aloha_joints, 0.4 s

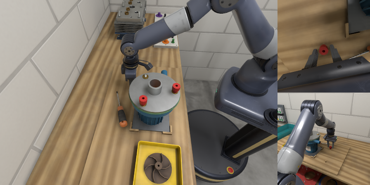R joints -30 58 60 0 61 0, 560 290 42, 1 0 -100, -51 86 -1, 38. Torso joints 518. Base. Camera 262 693 596, 33 -52 -78, -85 -53 0
[-0.527, 1.014, 1.048, -0.007, 1.073, -0.002, 0.35, 0.518, 0.000, 0.000, 0.000]

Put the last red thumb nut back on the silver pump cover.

[-0.527, 1.031, 1.054, -0.007, 1.049, -0.002, 0.35, 0.518, 0.000, 0.000, 0.000]
